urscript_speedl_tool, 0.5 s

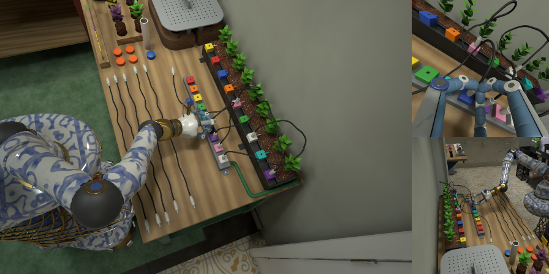R 106 838 450, 84 37 39, 43 -2 -90, 0, tips 0 -12 133, 1 2 133, -8 5 132. Base. Camera 929, 9 90 42, 100 -9 0

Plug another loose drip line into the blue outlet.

speedl(in_tool([-0.017, 0.001, 0.009, 0.00, 0.00, 0.00]), a=5)
rq_move(239)
set_thumb([0.000, -0.002, 0.005])
set_index([0.004, 0.004, 0.008])
set_middle([-0.004, 0.002, 0.006])
set_base([0.000, 0.000, 0.000])
